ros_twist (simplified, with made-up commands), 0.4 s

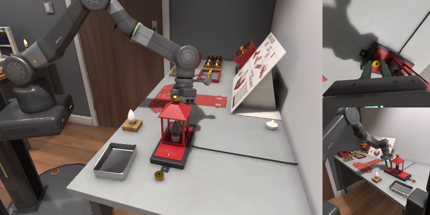R 659 -262 46, -12 -28 -95, 21 -94 25, 25. Base. Camera 520 -907 451, 9 88 -47, 99 -12 -4

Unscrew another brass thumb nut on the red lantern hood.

twist: {linear: {x: 0.001, y: 0.001, z: 0.000}, angular: {x: 0.28, y: 0.64, z: 2.11}}
gripper: {position: 0.019}
cmd_vel: {linear: {x: 0.000, y: 0.000}, angular: {z: 0.000}}
